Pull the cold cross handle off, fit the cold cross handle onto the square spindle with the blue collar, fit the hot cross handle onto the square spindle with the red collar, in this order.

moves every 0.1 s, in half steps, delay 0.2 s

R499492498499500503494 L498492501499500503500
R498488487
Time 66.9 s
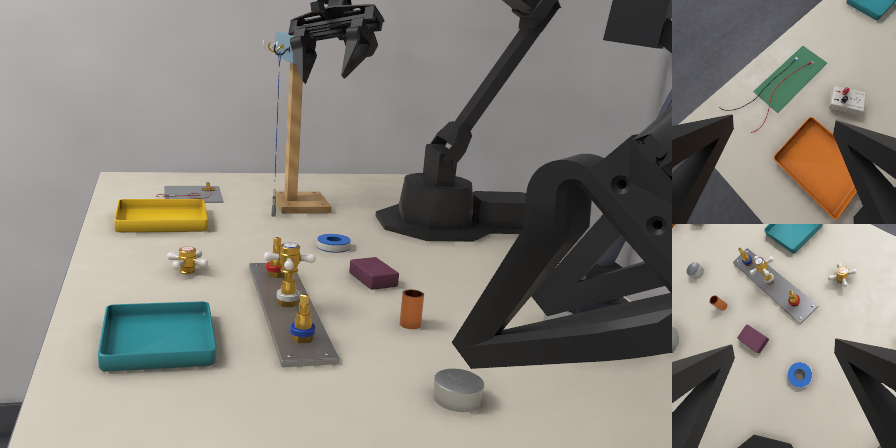C517 R496526524483578439414518547066 L516528308451579536560500580066

R492482467498502504490
R488478436498496508500
R483482403501484516494
R484488386508458530500
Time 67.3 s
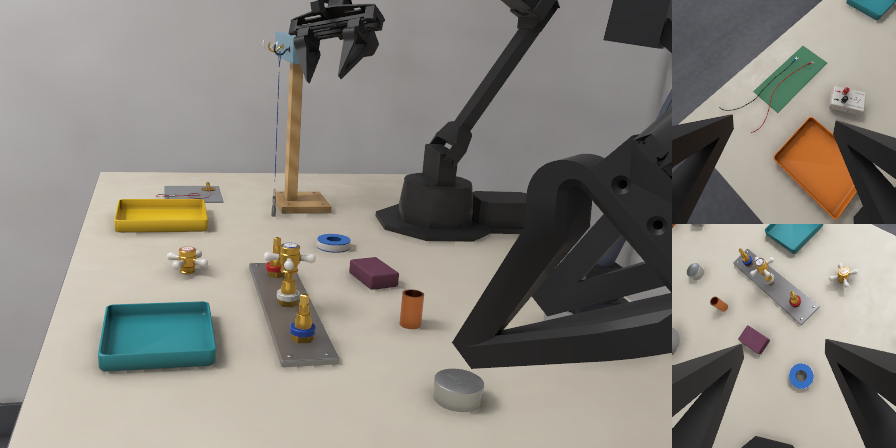C517 R496526522483578439414518548054 L516528308451579536560500580066

R484496379517426547494
R484500390523400559500
R485506402524388565500
R485508416523382567500
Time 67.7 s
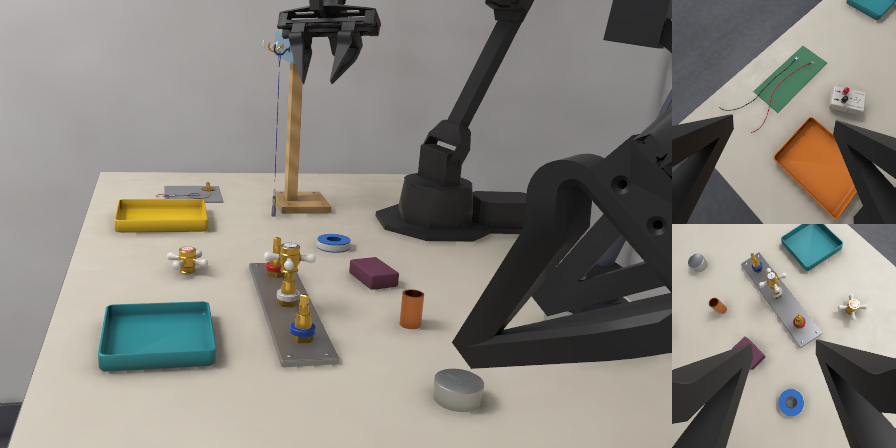C517 R494526506486579440403502526042 L516528308451579536560500580066

R486510425520380566500
R488512431516380564500
R487516434515378562500
R486518435511378560500
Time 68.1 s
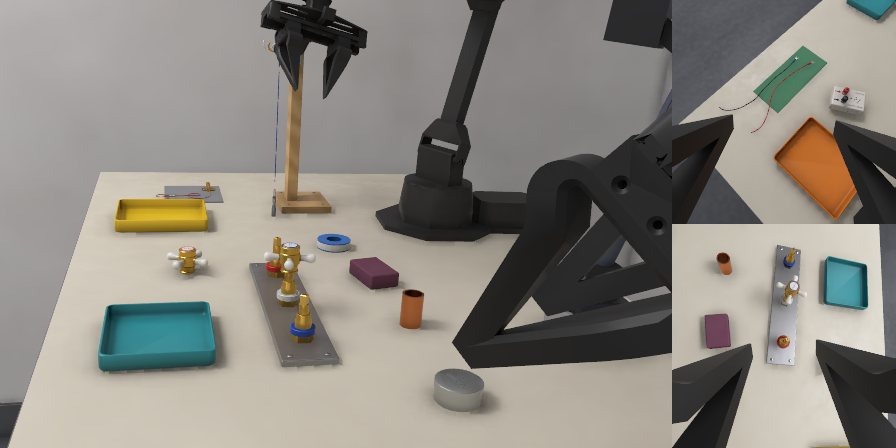C517 R492528495493583444409472470042 L516528308451579536560500580066

R485520438508376559500
R488522438504376557500
R491524439502374554500
R492526438500374553500
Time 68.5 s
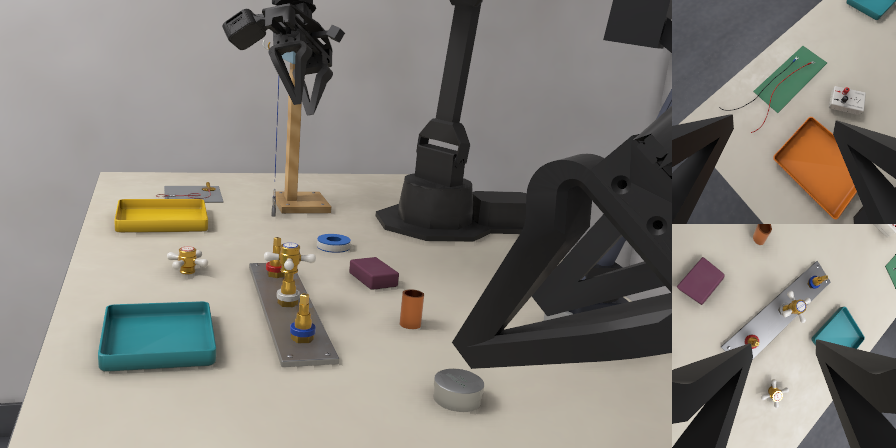C517 R490533485503586449470453417042 L516528308451579536560500580066

R493528440496374551500
R493528440493374550500
R496530443489374548500
R498532443487372545500
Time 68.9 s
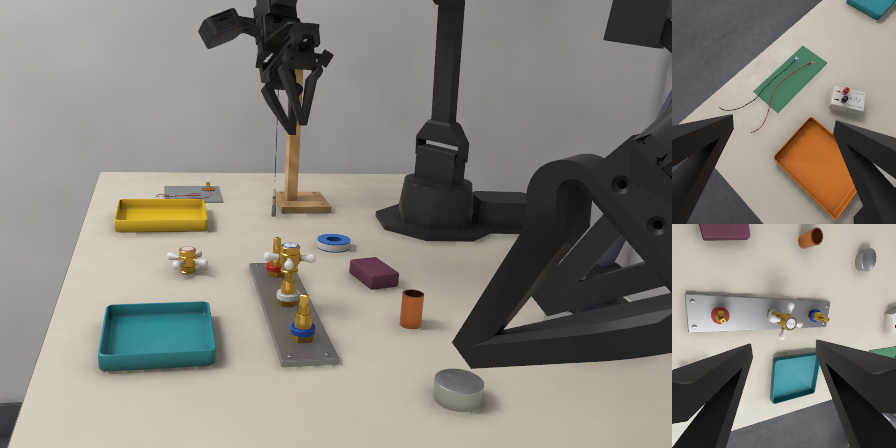C517 R489539476511588455542455422042 L516528308451579536560500580066

R499536445483370543500
R499538448482370541500
R498540451478372539500
R499540455477378537500
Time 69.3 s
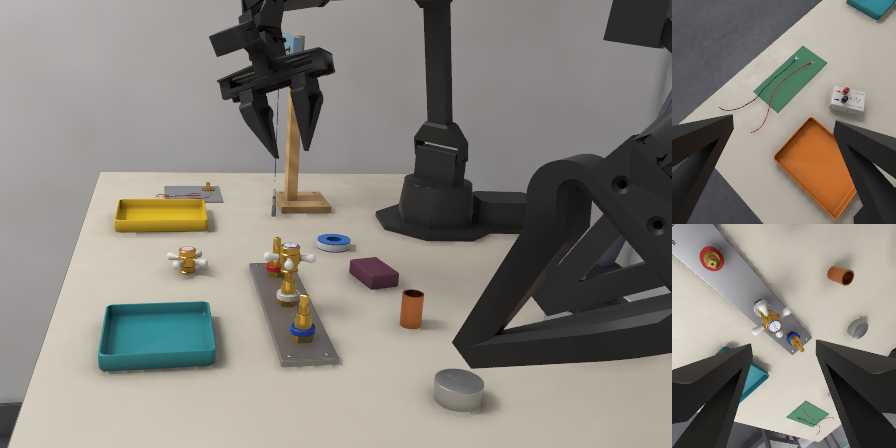C517 R488546469520590460591468474042 L516528308451579536560500580066

R499540460476388533500
R498538465477402527500
R497538471480418523500
R499538477482436517500
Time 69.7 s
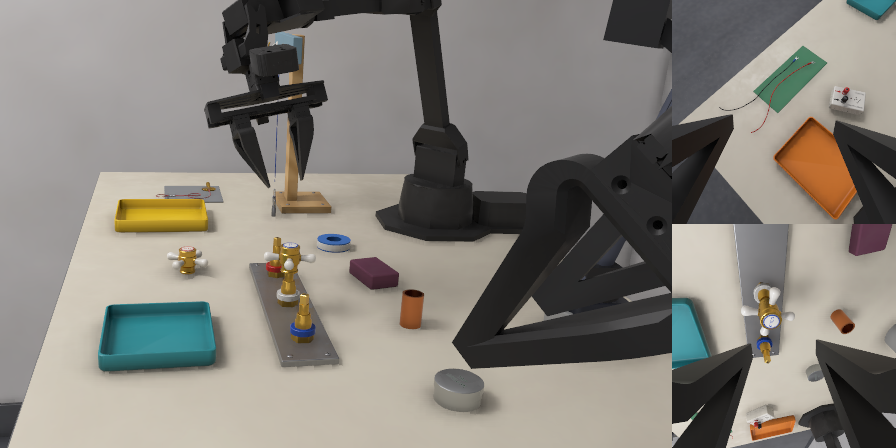C517 R488554463527590466591488540042 L516528308451579536560500580066

R504536485488454511500
R505526489490470507500
R504512492
R504504495
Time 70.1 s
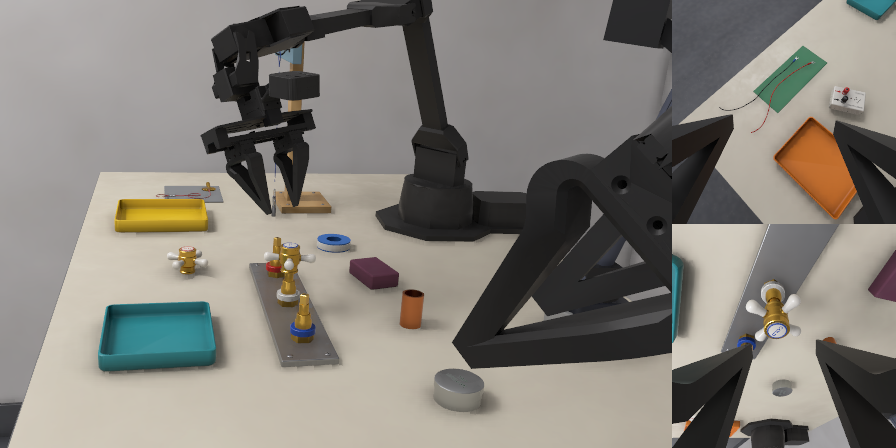C517 R488562460531590470572498569042 L516528308451579536560500580066

hold
hold
R503490491495502503500
R504484485488506508500
R507490478483508511500
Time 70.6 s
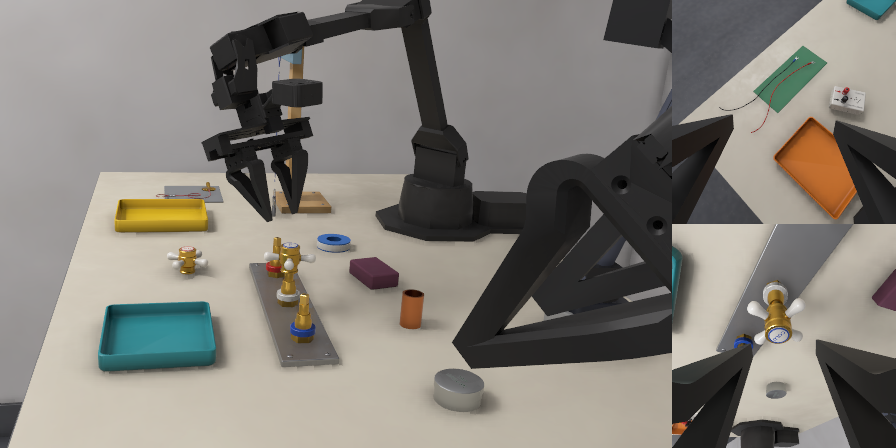C517 R488563460531590470569500572042 L516528308451579536560500580066

R511498476482508509500
R513514479486504507500
R515538483492502503500
R514546488497500499500
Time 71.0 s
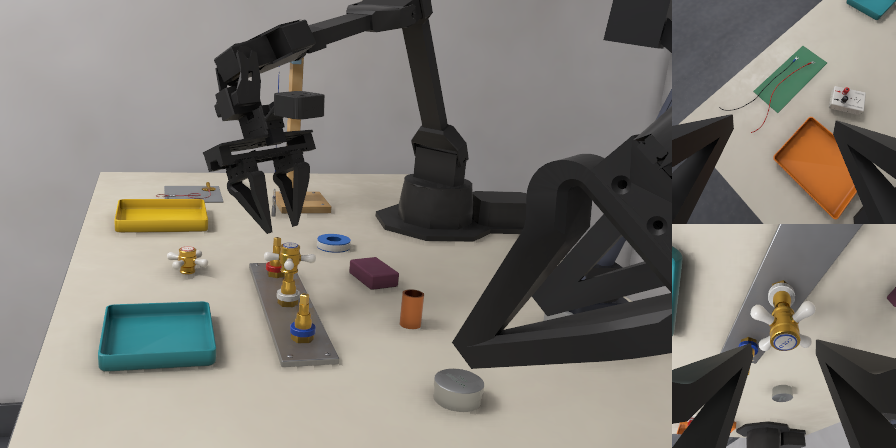C517 R488567458529590466572504570042 L516528308451579536560500580066

R512542492
R509532496
hold
hold
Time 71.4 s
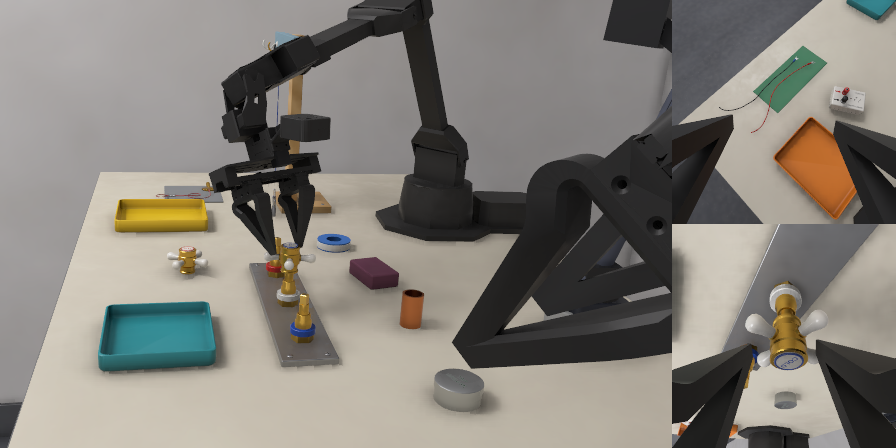C517 R490574456528589464572505569042 L516528308451579536560500580066

R504496495498500501500
hold
hold
R504484495497500502500
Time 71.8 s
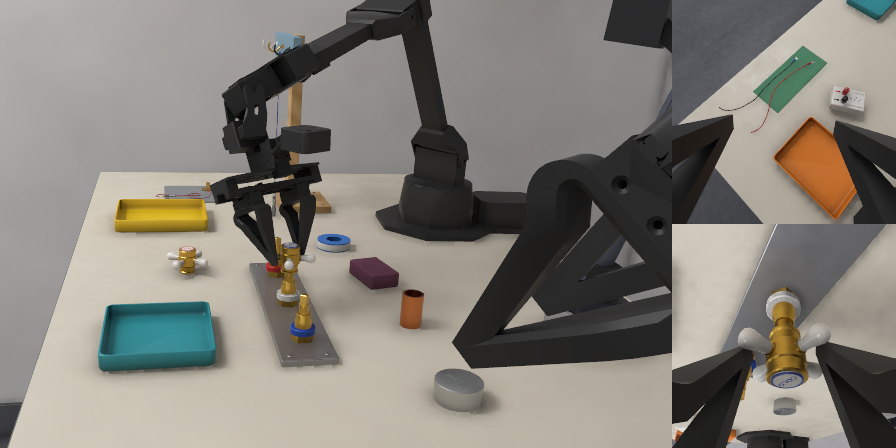C517 R490577456528589464572505569042 L516528308451579536560500580066

R503466493494502506500
R503458493493502507500
hold
hold
hold
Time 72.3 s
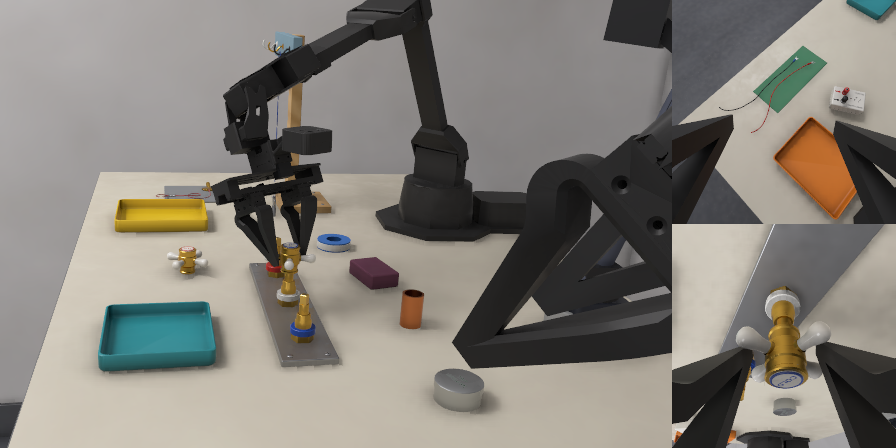C517 R491577456528589465572505569042 L516528308451579536560500580066

hold
R501460494492500506460
R501460494492500506460
R501460494492500506460
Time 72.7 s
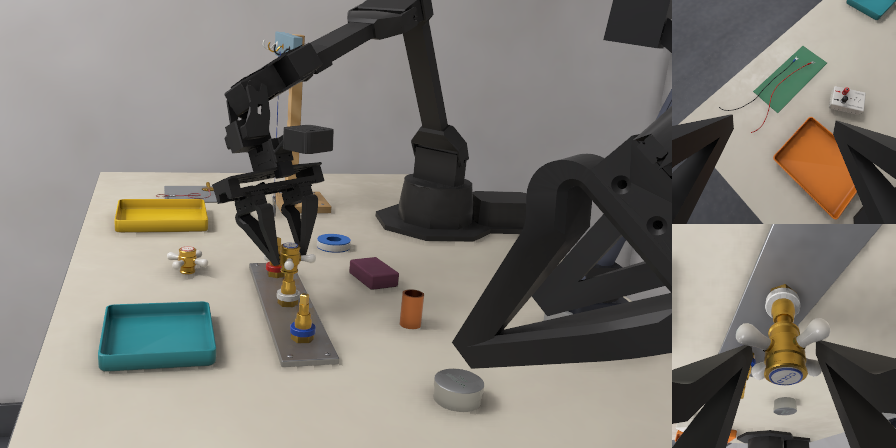C517 R491576456528589464572505569042 L516528308451579536560500580066

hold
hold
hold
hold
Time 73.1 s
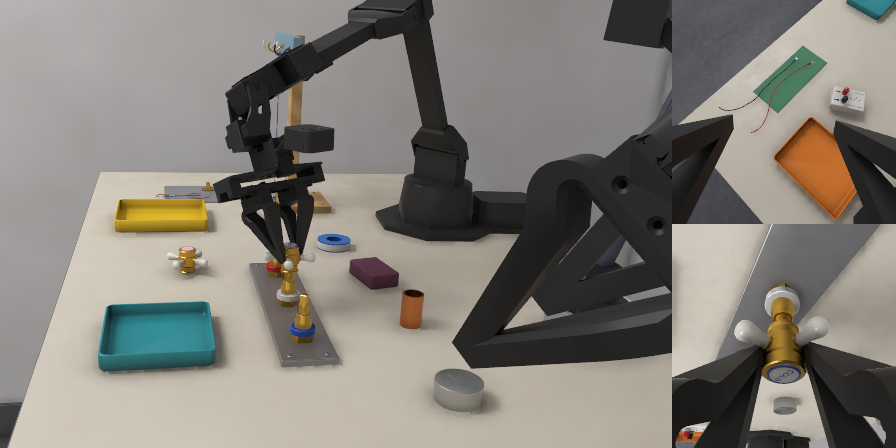C517 R491576456528589464572505569025 L516528308451579536560500580066

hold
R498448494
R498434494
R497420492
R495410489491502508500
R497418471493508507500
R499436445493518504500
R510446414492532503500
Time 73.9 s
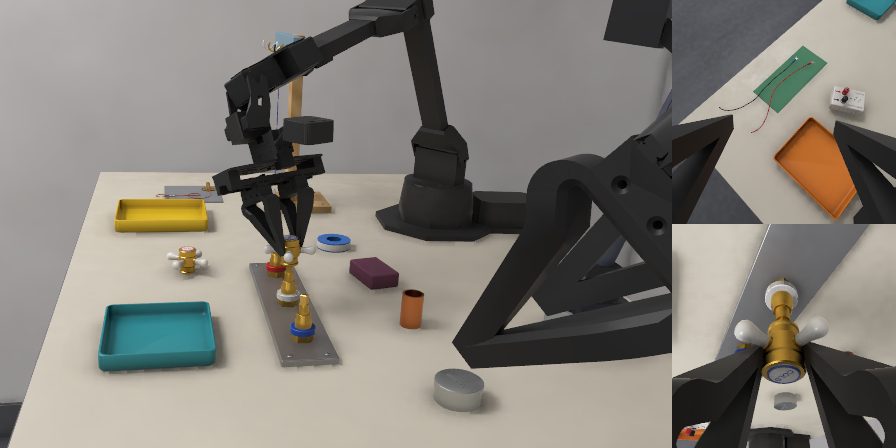C517 R491573456528589465573504568025 L516528308451579536560500580066

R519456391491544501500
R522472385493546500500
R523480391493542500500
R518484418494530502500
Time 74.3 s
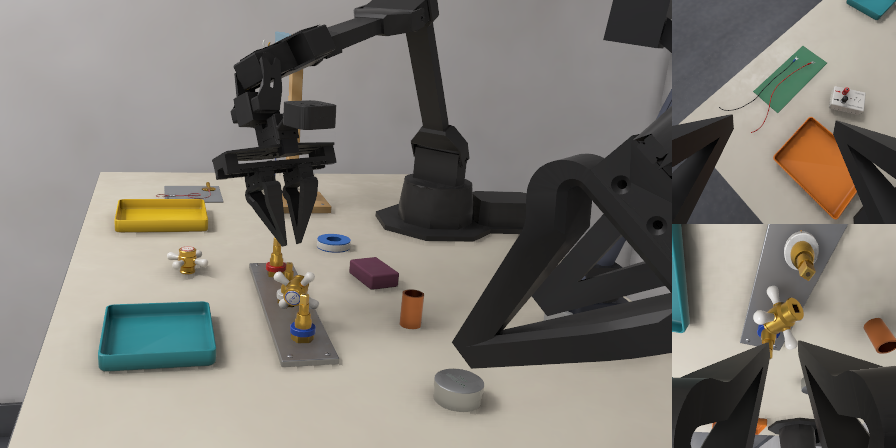C517 R492567445521589459584505553014 L516528308451579536560500580066

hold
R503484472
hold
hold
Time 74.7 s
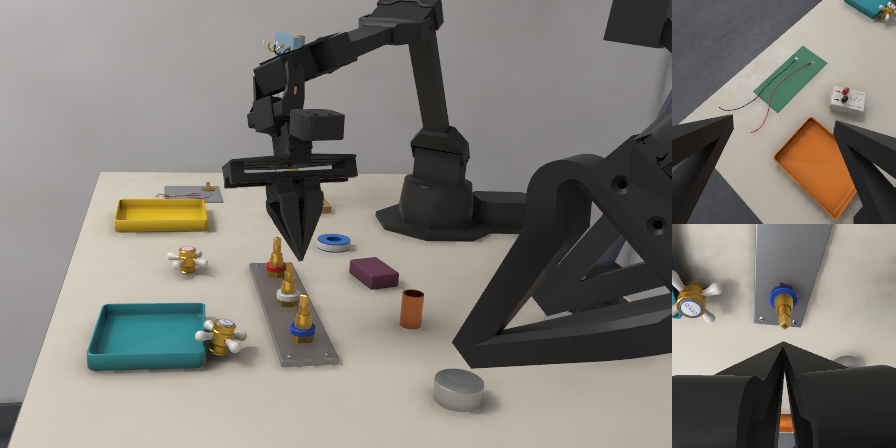C517 R495567434515589456592504539000 L516528308451579536560500580066

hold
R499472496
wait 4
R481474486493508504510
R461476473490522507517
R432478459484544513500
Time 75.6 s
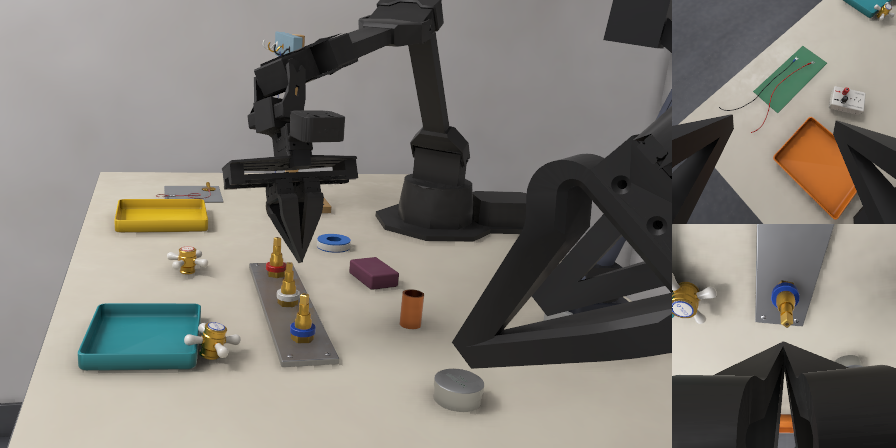C517 R495567433514589456592505539000 L516528308451579536560500580066

R410488452481566518513
R401502453476578521500
R408518456474578522509
R431534465476564518500
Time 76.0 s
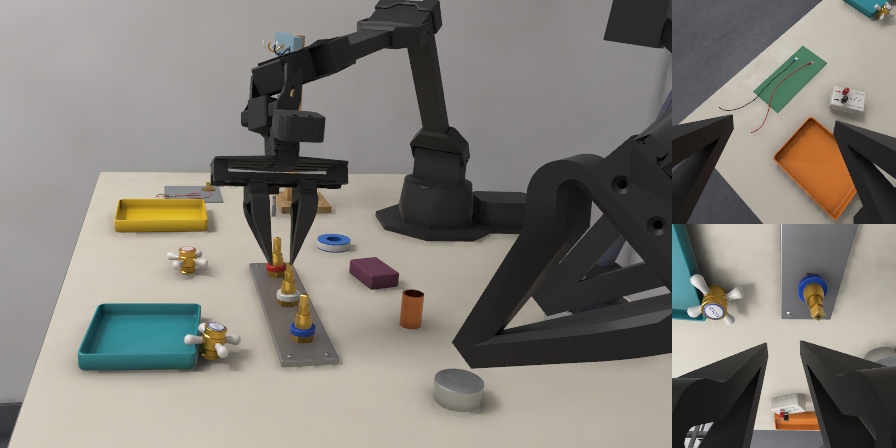C517 R490567431506588452596508526021 L516528308451579536560500580066

R459546475480548513509
R479542483487528509500
R493532490
hold
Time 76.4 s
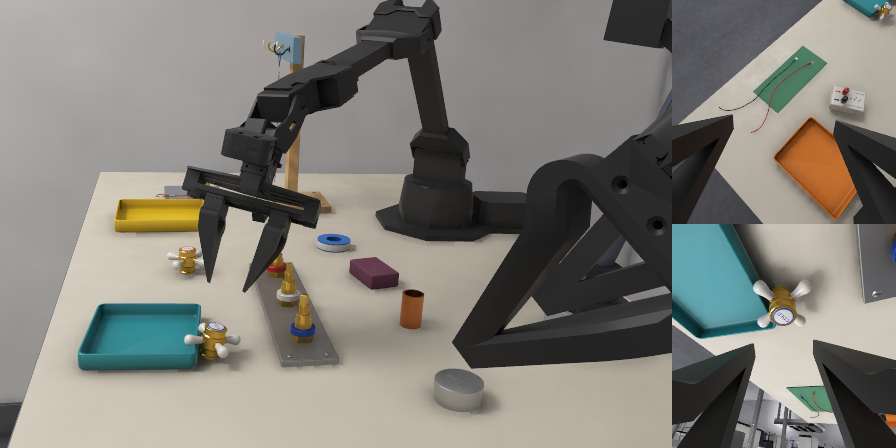C517 R475573425474580447596518480042 L516528308451579536560500580066

R501504497
hold
hold
R503500493495498503500
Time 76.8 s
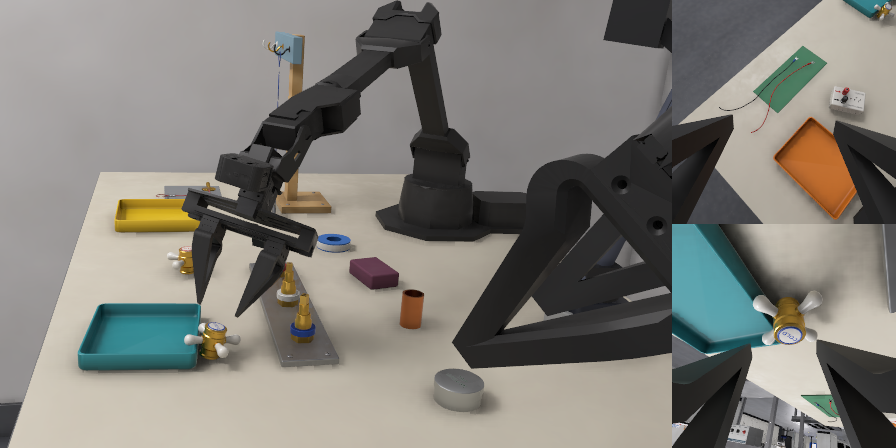C517 R474578424469579446595519474043 L516528308451579536560500580066

R502508489494496506500
R499514481493496507500
R496514476492496506500
R494510477493498504500
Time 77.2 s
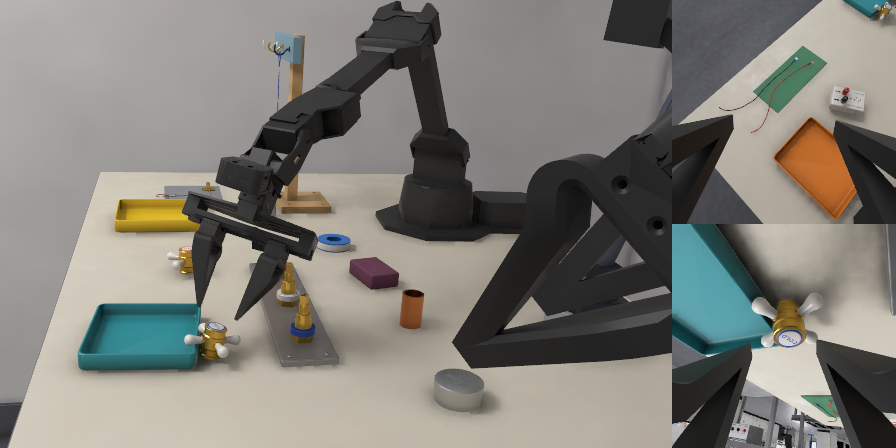C517 R474579423469578445595520474043 L516528308451579536560500580066

R494502480
hold
hold
hold
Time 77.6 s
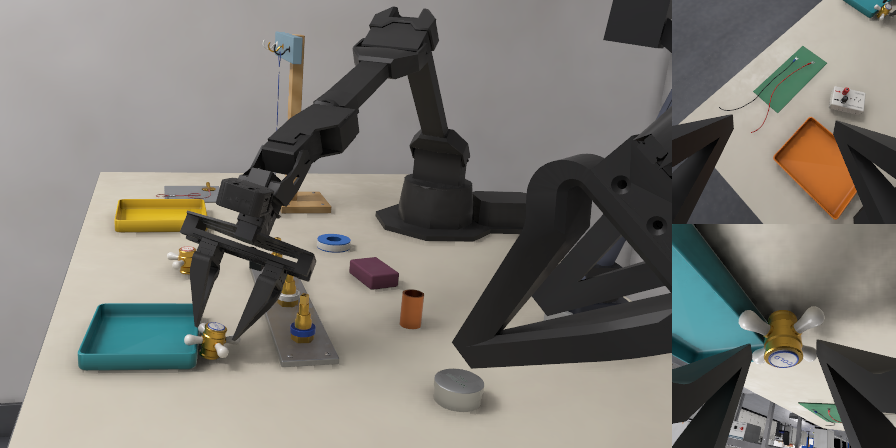C517 R473584422469577444595521475043 L516528308451579536560500580066

hold
R497476488495500503460
R497476488495500503460
R498476489494500502460
R499478488494500502467
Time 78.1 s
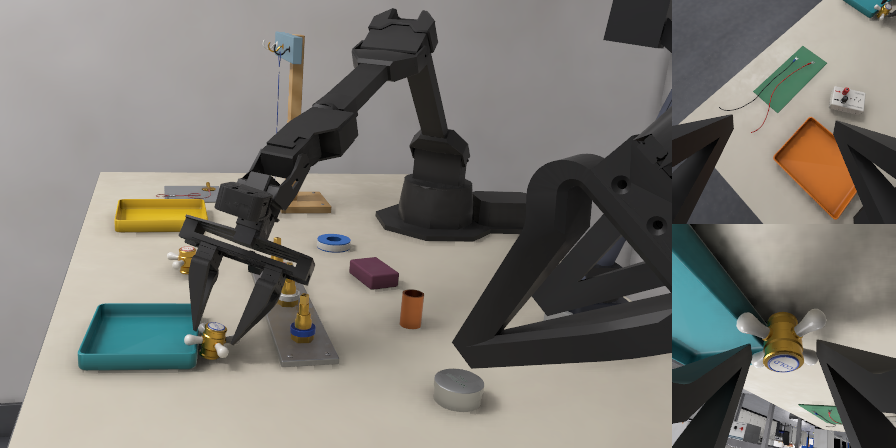C517 R473585421468577444595521475042 L516528308451579536560500580066

hold
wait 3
R494438492493498504500
R494400494492494506500
R506364501497480502500
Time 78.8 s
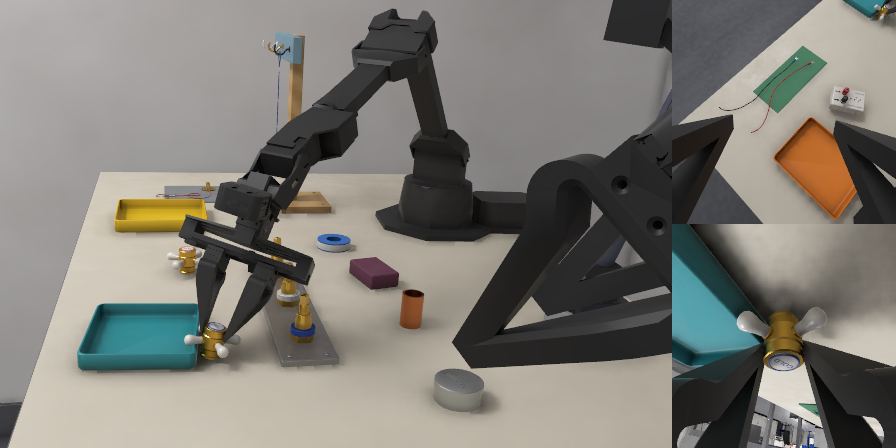C517 R473584421468577444595520475024 L516528308451579536560500580066

R522332507501462497500
R550318517503444493500
R576332531504432488500
R592364537503432486500
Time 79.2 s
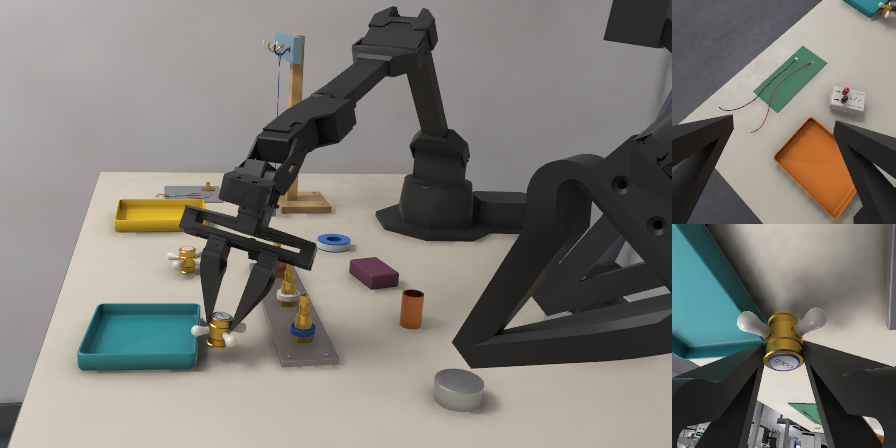C517 R475580422475580446597520485024 L516528308451579536560500580066

R593394542500438486500
R583418534495452489500
R570438530493466493500
R548454518491480497500
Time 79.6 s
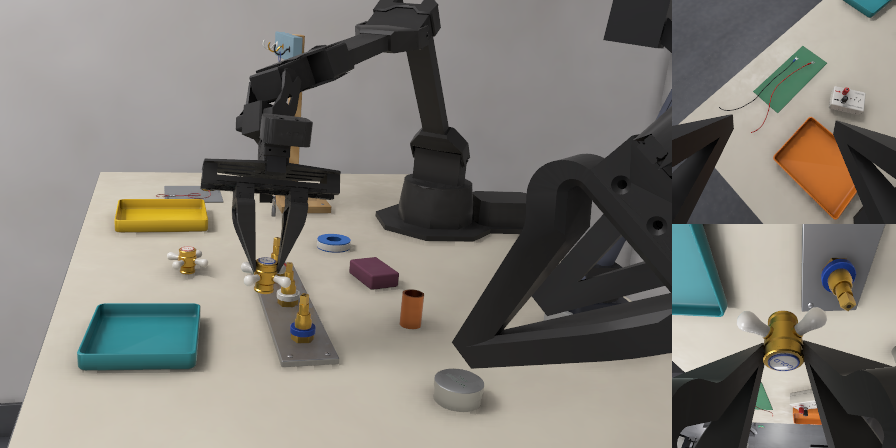C517 R488567428502585448597510522024 L516528308451579536560500580066

R531462506
hold
R509456496
hold
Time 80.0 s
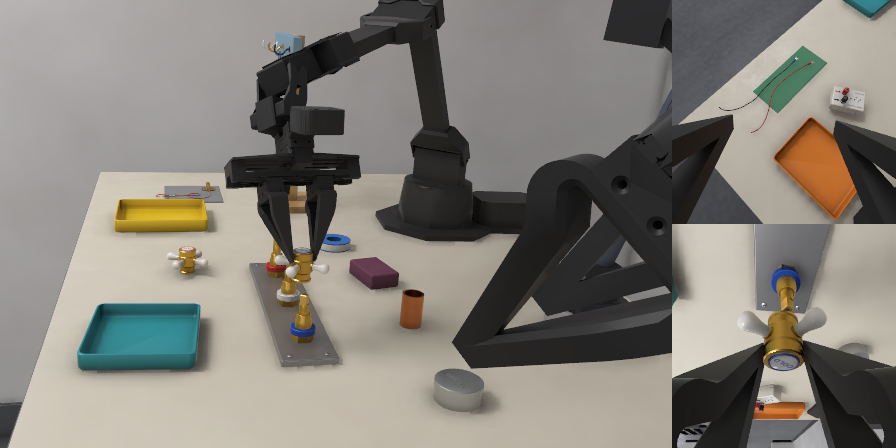C517 R496567432515586450593505536024 L516528308451579536560500580066

hold
R501466490494500506500
R500482486497500507500
R501494487499500506500
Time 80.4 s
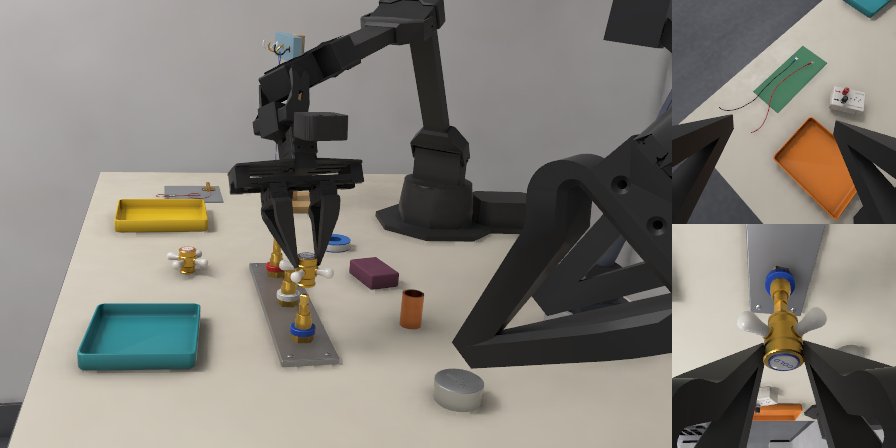C517 R497568432515585450593505537024 L516528308451579537560500580066

R503504491
R502508492
R503504493
R504508495497500499500
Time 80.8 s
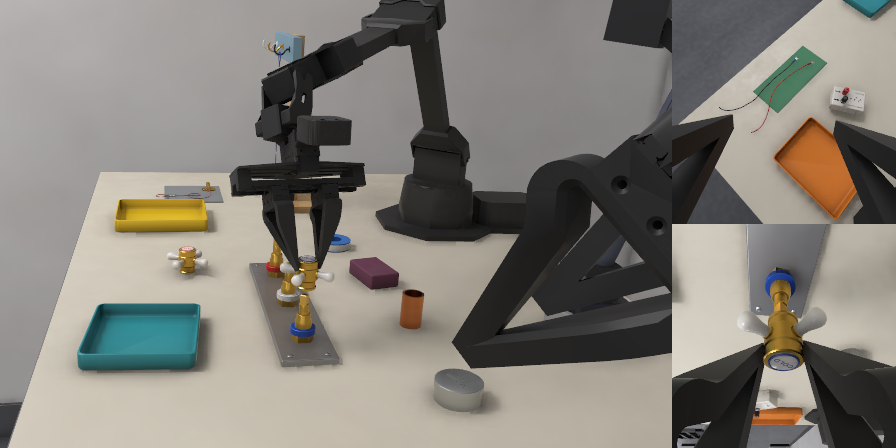C517 R497569431514586452593506537024 L516528308451579537560500580066

R503508498
R503506498
hold
hold
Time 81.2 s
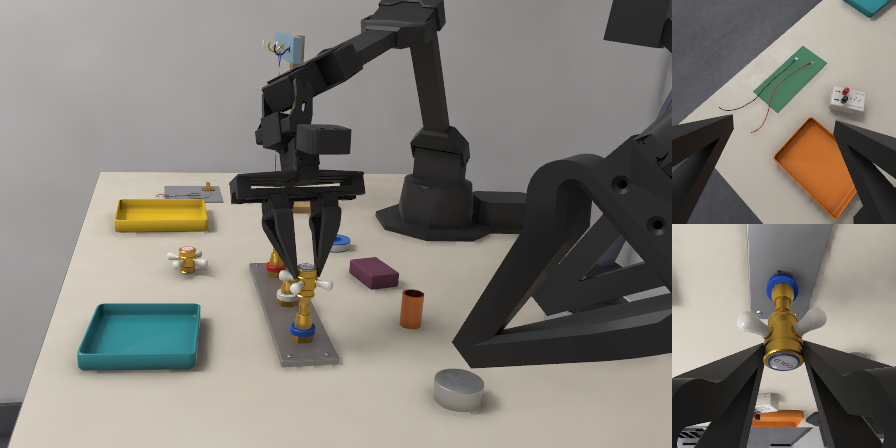C517 R497571431514586451593506537024 L516528308451579537560500580066

hold
R501500497
R499502498
R497510499
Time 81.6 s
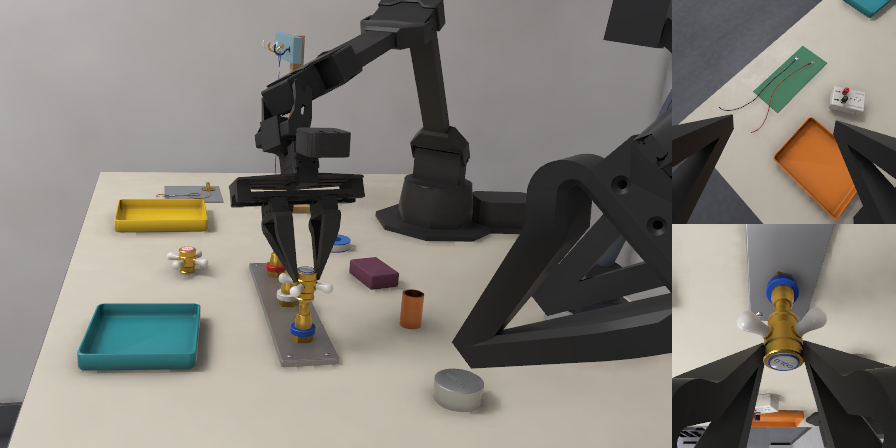C517 R497572431514586451593506537024 L516528308451579537560500580066

R498516501
hold
R498514501
hold
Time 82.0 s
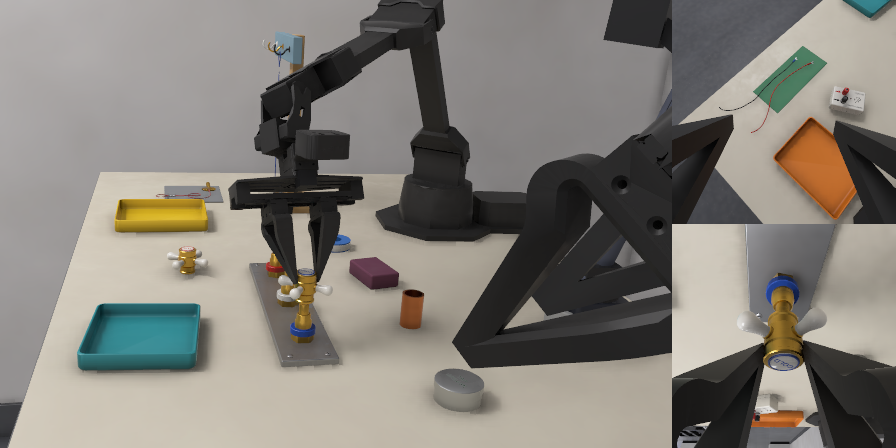C517 R497573431514586450593506537024 L516528308451579537560500580066

hold
R497498499498500501518
R498490497
R498488497
hold
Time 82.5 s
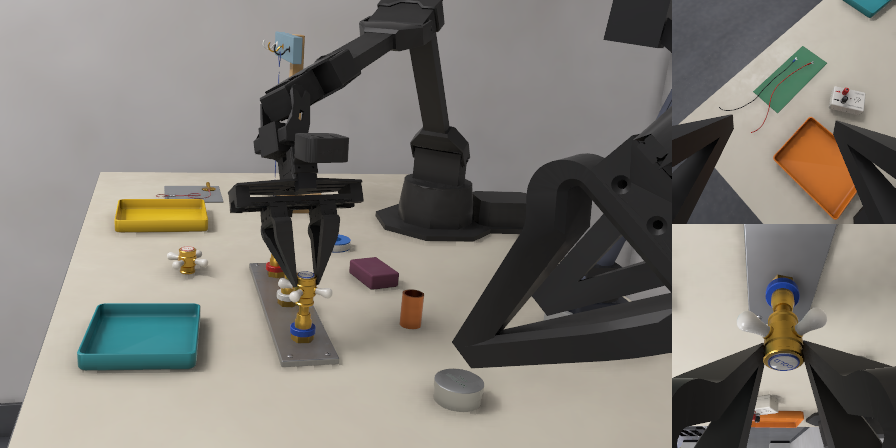C517 R497573431514586450593506537026 L516528308451579537560500580066

hold
hold
R498450494492500503500
R497422492489500505500
R499406491487500506500
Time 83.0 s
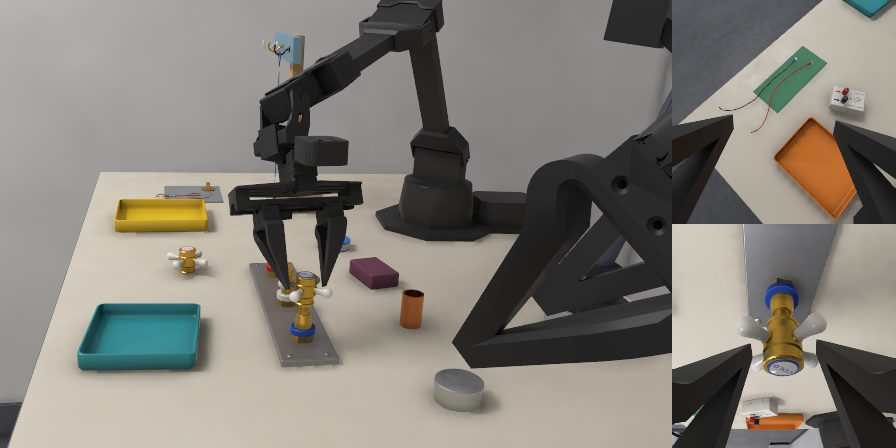C517 R497574431514586451593506537042 L516528308451579537560500580066

R497398495
R484406516488500508500
R464424543492500506500
R434438578493500504500
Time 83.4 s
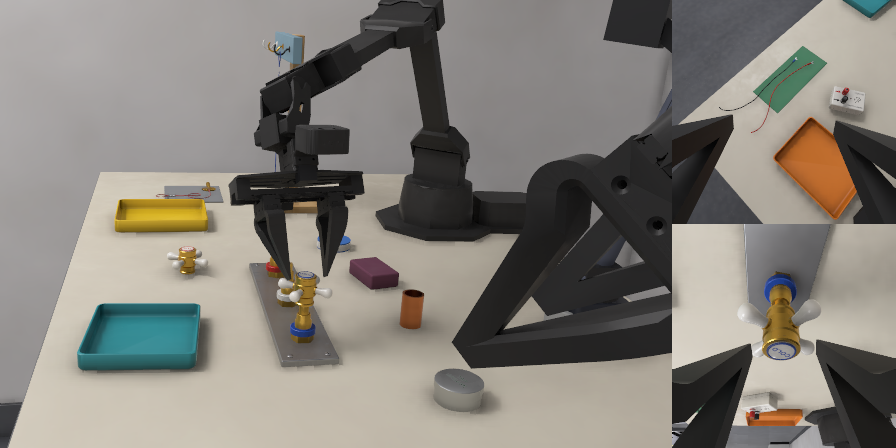C517 R497571431515586451593505537042 L516528308451579537560500580066

R411452608498502504500
R398462624
R396466632498502504500
R395472635497502507500
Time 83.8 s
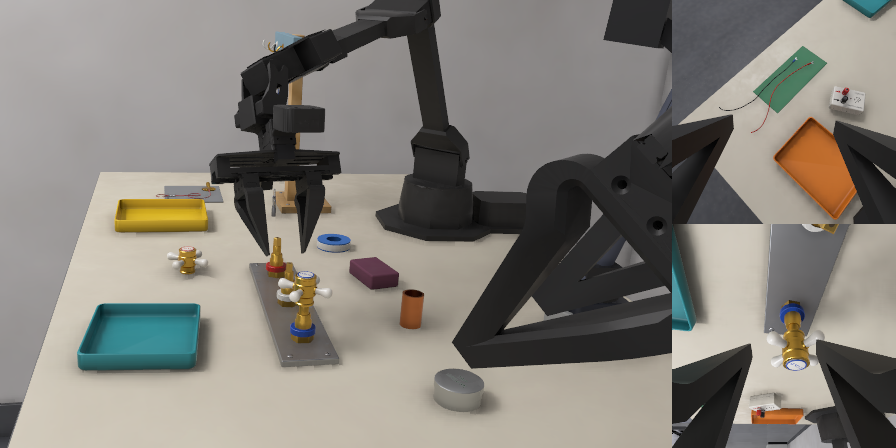C517 R488567442514586452592506538042 L516528308451579537560500580066

R395478635499502506500
R396496632499504503500
R397512627503504501500
R398516614
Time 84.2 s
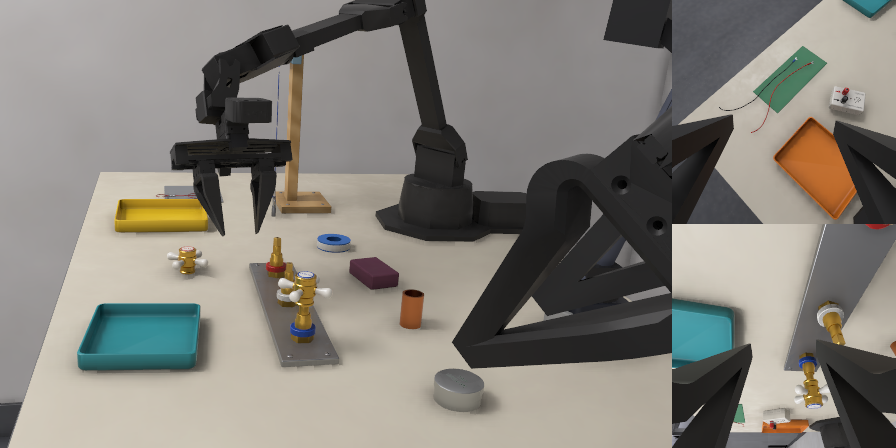C517 R472570463514588454592505538042 L516528308451579537560500580066

R404520598502502503500
R412522578500502507500
R429522559
R456526539498502504500
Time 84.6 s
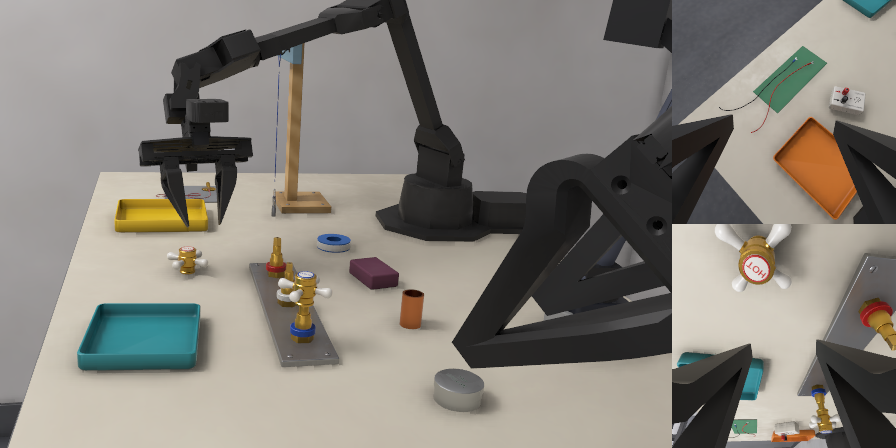C517 R458574480514588455593504537042 L516528308451579537560500580066

R479526519498502501500
R492516506
R500508500
hold
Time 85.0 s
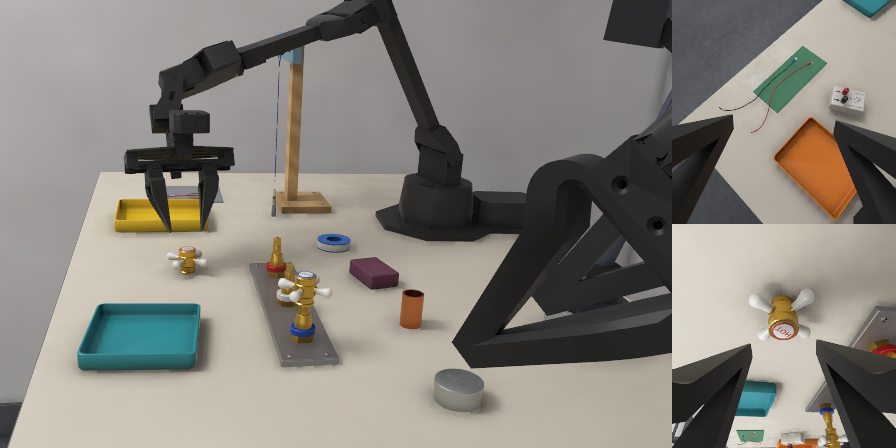C517 R452578487512589456593505537042 L516528308451579537560500580066

hold
R501506494
R503520491
R506536487499500503500
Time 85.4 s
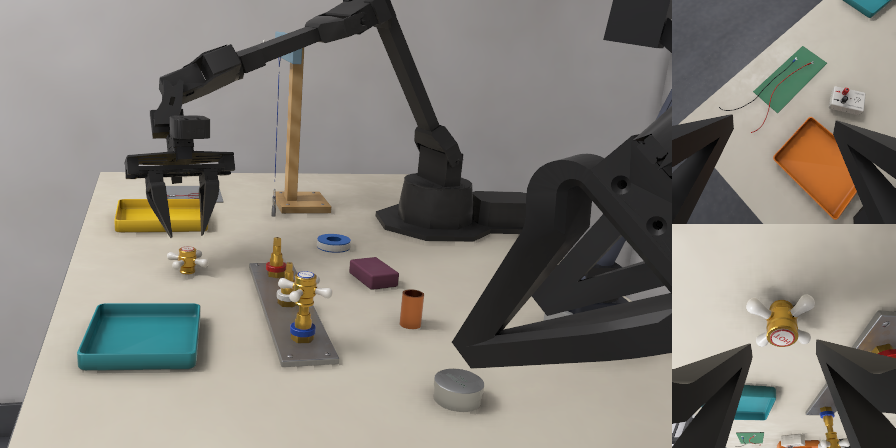C517 R452580487513589456593505537042 L516528308451579537560500580066

R508544483
R508538483
R506528487500500500500
R503514491
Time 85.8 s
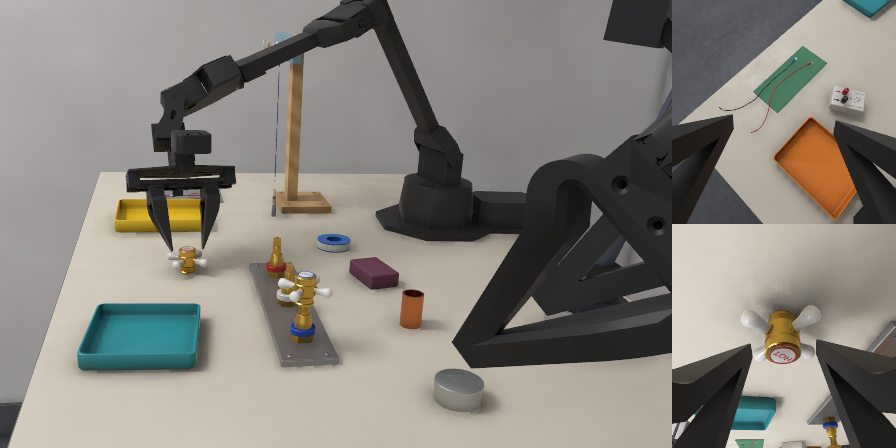C517 R452586485512589456593506536042 L516528308451579537560500580066

hold
hold
hold
R501494494498500501460
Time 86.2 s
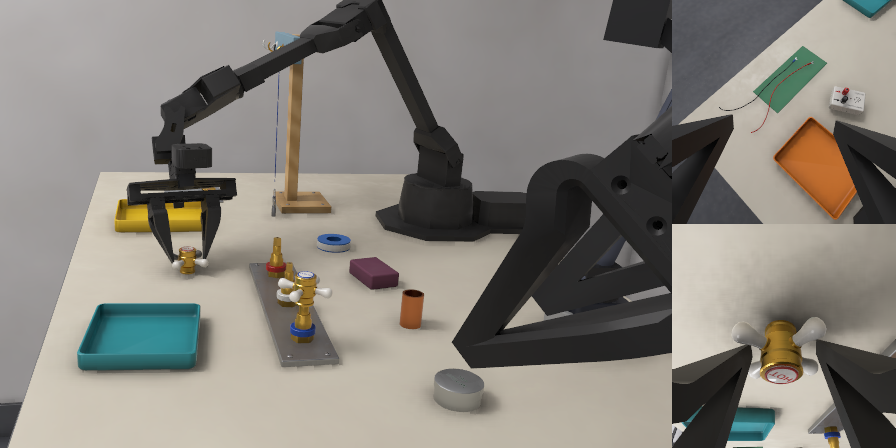C517 R453589485513589456593505536042 L516528308451579537560500580066

R501494494498500501460
R501494494498500501463
hold
R499494496
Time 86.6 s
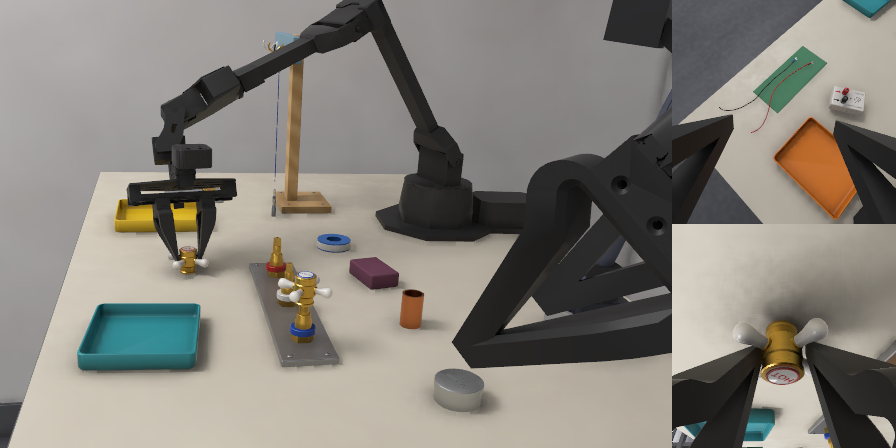C517 R453590485513589456593505537028 L516528308451579537560500580066

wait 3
R496456493496500505500
R492418491494502509500
R506390491494510509500
R521366488492520510500
R552360484492534510500
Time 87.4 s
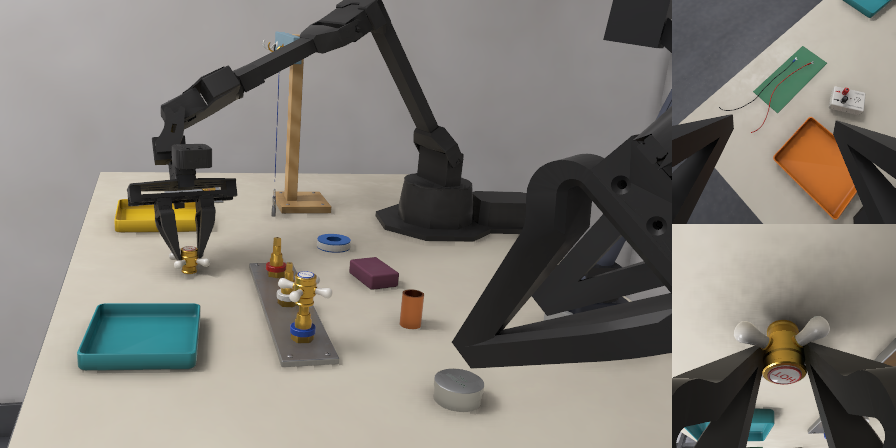C517 R453589485513589457593503536025 L516528308451579537560500580066

R584374485491544508500
R604394483489550509500
R611414483488548508500
R608432485488540508500
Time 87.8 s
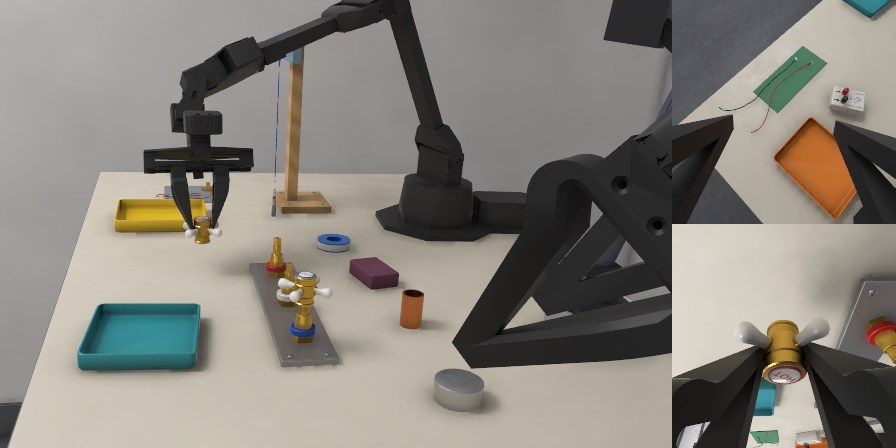C517 R458577484508589455597504524025 L516528308451579537560500580066

R599448487488532508500
R582460489490522507500
R567472492492516506500
R543482493
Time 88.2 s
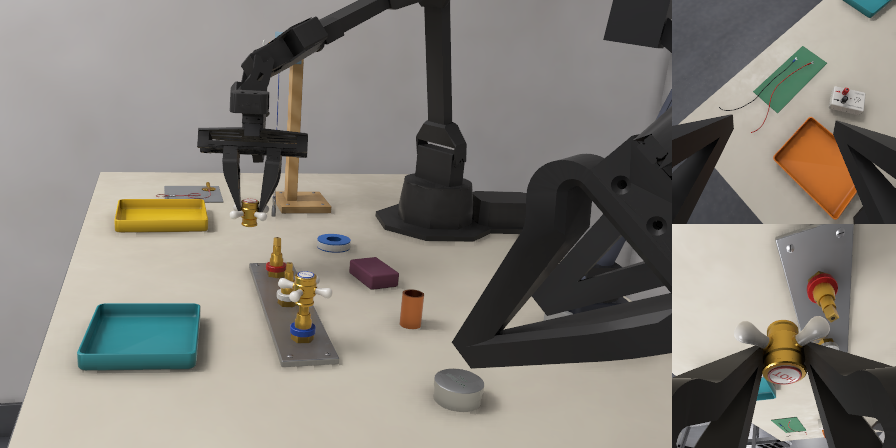C517 R476569482495588453600504496024 L516528308451579537560500580066

R526488495493506504500
hold
hold
hold
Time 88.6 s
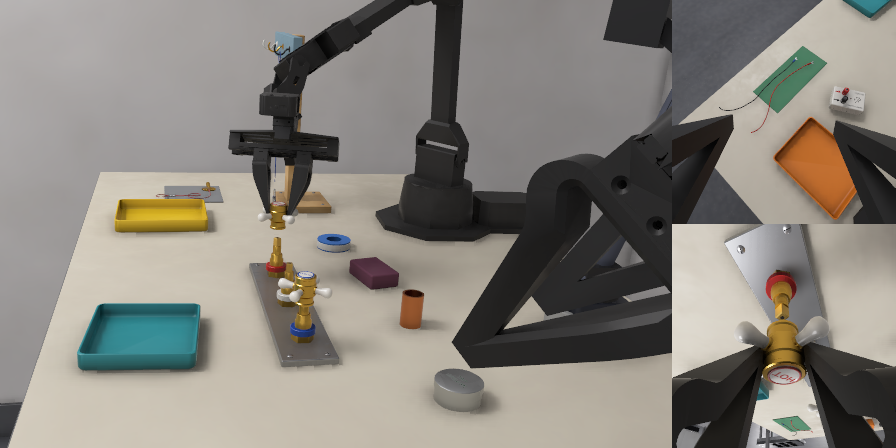C517 R484569481492587452599504490024 L516528308451579537560500580066

R499472496
R499474496
R494484494495500503500
R491494494499498503500
R488498493
R486500493499500503500
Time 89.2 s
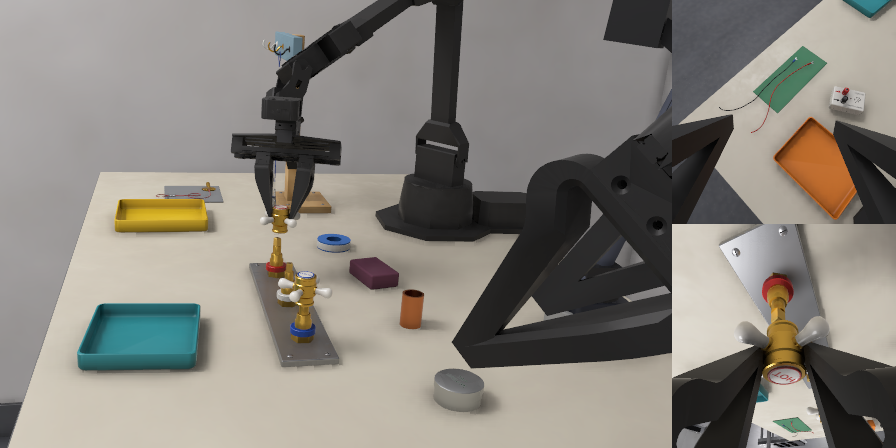C517 R485570481492587452599504489024 L516528308451579537560500580066

R489502495
R494504499498500501500
R496508501
R499512503
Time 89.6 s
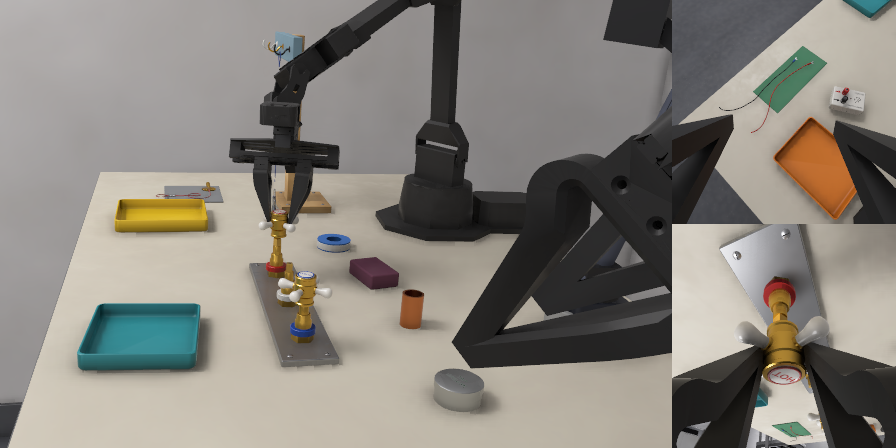C517 R484572481492588453599504490024 L516528308451579537560500580066

hold
hold
hold
hold
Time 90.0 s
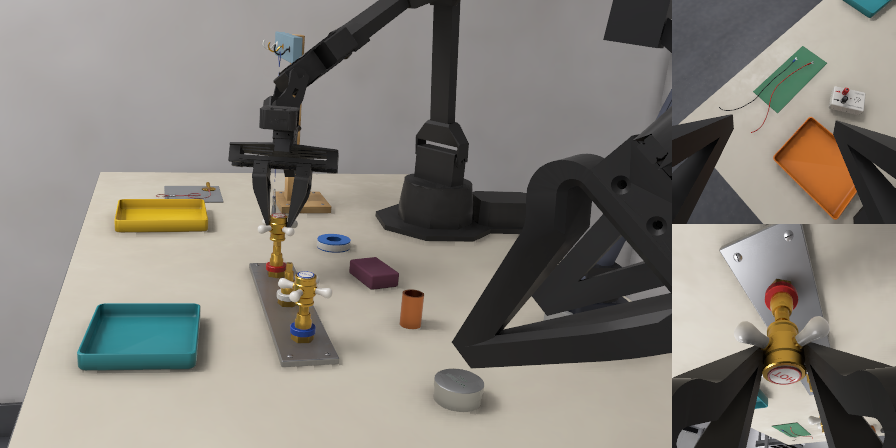C517 R484574481492588452599504490024 L516528308451579537560500580066

R498506501
R498512501500502500500
R500518500
R501520502
R501520502502500499500
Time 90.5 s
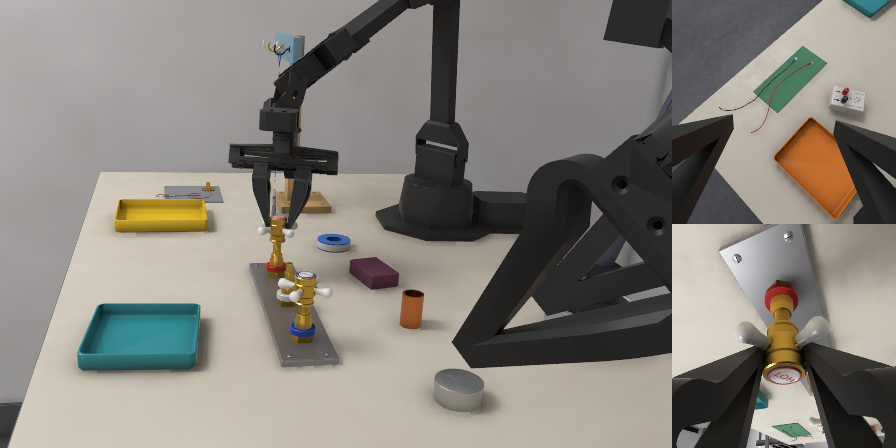C517 R484574481492587452599504490024 L516528308451579537560500580066

hold
hold
R500502500500500500518
R499494498498500501500
R499490498
